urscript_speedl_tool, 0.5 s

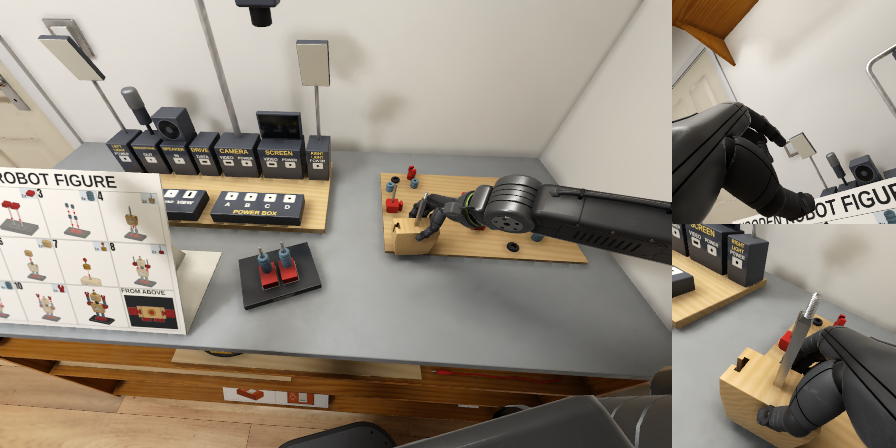R 175 437 383, -42 91 -4, -9 0 100, 37, tips 14 14 105, 18 64 105, 3 64 105, -10 64 102, -23 63 92. L -440 176 242, 2 60 80, 26 77 -58, 36, tips 13 -6 104, 13 -73 105, 5 -37 62, -8 -34 55, -18 -33 50. Base. Head -12 48. Camera 1352, 0 74 67, 100 0 0

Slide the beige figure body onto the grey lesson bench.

speedl(in_tool([0.040, -0.028, 0.020, 0.31, 0.00, -0.63]), a=5) # right
rq_move(182) # right
set_thumb([0.000, 0.000, 0.000]) # right
set_index([0.000, 0.000, 0.000]) # right
set_middle([0.000, 0.000, 0.000]) # right
set_ring([0.000, 0.000, 0.000]) # right
set_little([0.000, 0.000, 0.000]) # right
speedl(in_tool([0.000, 0.000, 0.000, 0.00, 0.00, 0.00]), a=5) # left
rq_move(139) # left
set_thumb([0.000, 0.000, 0.000]) # left
set_index([0.000, 0.000, 0.000]) # left
set_middle([0.000, 0.000, 0.000]) # left
set_ring([0.000, 0.000, 0.000]) # left
set_little([0.000, 0.000, 0.000]) # left
set_base([0.000, 0.000, 0.000])
set_head([0.00, 0.00])
